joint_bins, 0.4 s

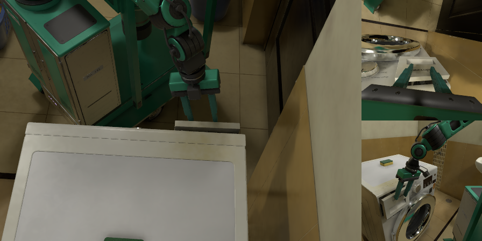R joints -87 39 17 92 16 30 -136, 185 674 817, 0 33 -94, -70 68 24, 58. Camera 699 1075 1986, -35 -33 -88, -74 67 4

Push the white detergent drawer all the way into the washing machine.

132 136 123 112 124 136 120 115
